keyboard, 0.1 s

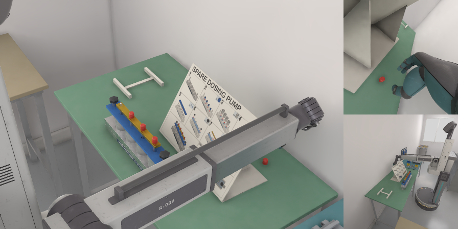R 345 1117 1246, 0 100 1, -50 -1 87, 44, tips 15 18 122, 24 77 123, 7 77 123, -8 31 78, -18 32 70. Base. Camera 1220, -1 63 78, 100 1 0

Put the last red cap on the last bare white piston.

> a4 f12 s2
